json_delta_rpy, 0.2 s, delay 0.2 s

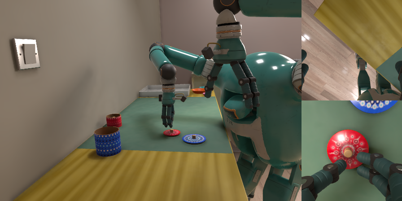R 368 -199 934, 4 4 -100, 77 64 6, 15, tips 0 -16 146, 12 16 147, -12 15 147. L 452 229 1136, 0 0 -100, 0 -100 0, 126, tips 0 75 145, 12 -74 147, -12 -74 147. Base. Camera 895 648 1268, -45 -87 -22, -88 47 -6

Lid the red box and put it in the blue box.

{"right": {"position": {"x": -1.1, "y": -0.2, "z": -8.7}, "grip": 0.14}}
